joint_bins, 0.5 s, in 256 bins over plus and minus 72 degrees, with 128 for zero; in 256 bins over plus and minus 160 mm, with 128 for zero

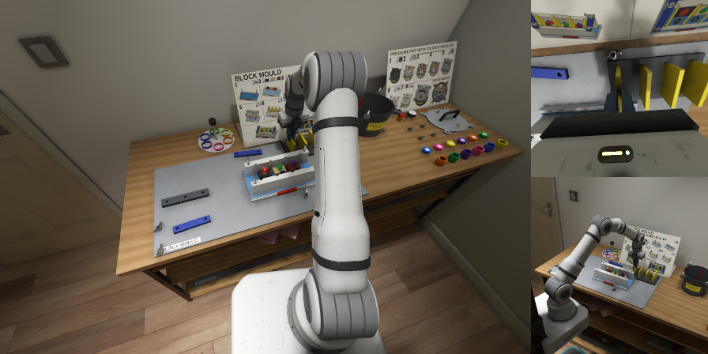R joints 3 44 81 0 56 -16, 688 -34 83, -1 0 -100, 21 -98 -1, 7. Torso joints 452. Base. Camera 0 142 678, 63 -6 -78, -10 -99 0

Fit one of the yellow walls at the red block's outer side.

128 117 122 128 145 128 0 128 128 128 128
